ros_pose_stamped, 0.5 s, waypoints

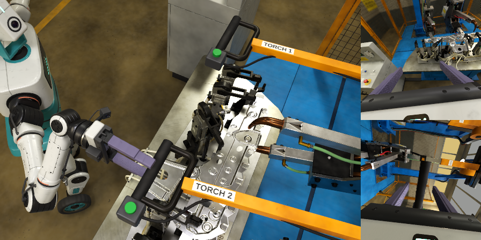R 387 -666 1474, 66 -75 -1, 1 0 100, 80. L 388 254 1377, 66 -45 -60, -60 -80 -5, 128. Camera 325 -969 2230, 21 47 -86, 94 -33 5
right_pose: {position: {x: 0.3874, y: -0.6658, z: 1.4744}, orientation: {x: 0.663, y: 0.252, z: 0.247, w: 0.660}}
right_gripper: {position: 0.0802}
left_pose: {position: {x: 0.3879, y: 0.2539, z: 1.3774}, orientation: {x: 0.845, y: -0.293, z: 0.431, w: 0.119}}
left_gripper: {position: 0.1280}

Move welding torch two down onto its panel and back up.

right_pose: {position: {x: 0.3169, y: -0.5831, z: 1.4751}, orientation: {x: 0.664, y: 0.253, z: 0.246, w: 0.659}}
left_pose: {position: {x: 0.3875, y: 0.2543, z: 1.3776}, orientation: {x: 0.845, y: -0.293, z: 0.431, w: 0.119}}
